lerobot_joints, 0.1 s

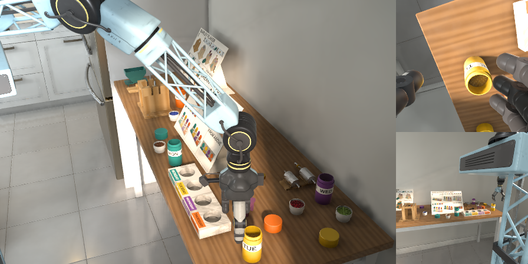R joints 55 73 16 68 -22 42 -95, 626 -591 184, 0 1 -100, 47 88 1, 90, tips 0 -62 176, 30 51 178, 0 51 178, -30 51 178. Torso joints 875. Base. Camera 144 -1331 969, 39 78 -50, 89 -46 -3
{"j1.pos": 54.9, "j2.pos": 72.6, "j3.pos": 15.6, "j4.pos": 67.9, "j5.pos": -21.8, "j6.pos": 42.5, "j7.pos": -95.4, "grip.pos": 59, "thumb_x.pos": 0.0, "thumb_y.pos": -62.2, "thumb_z.pos": 175.6, "index_x.pos": 30.3, "index_y.pos": 50.9, "index_z.pos": 178.0, "middle_x.pos": 0.0, "middle_y.pos": 50.9, "middle_z.pos": 178.0, "ring_x.pos": -30.3, "ring_y.pos": 50.9, "ring_z.pos": 178.0, "t1.pos": 875.4, "forward.pos": 0.0, "left.pos": 0.0, "turn_left.pos": 0.0}

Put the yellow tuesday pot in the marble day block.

{"j1.pos": 51.4, "j2.pos": 76.8, "j3.pos": 14.3, "j4.pos": 61.1, "j5.pos": -20.1, "j6.pos": 43.9, "j7.pos": -89.7, "grip.pos": 50, "thumb_x.pos": 0.0, "thumb_y.pos": -51.2, "thumb_z.pos": 175.6, "index_x.pos": 30.3, "index_y.pos": 46.9, "index_z.pos": 178.0, "middle_x.pos": 0.0, "middle_y.pos": 46.9, "middle_z.pos": 178.0, "ring_x.pos": -30.3, "ring_y.pos": 46.9, "ring_z.pos": 178.0, "t1.pos": 875.4, "forward.pos": 0.0, "left.pos": 0.0, "turn_left.pos": 0.0}
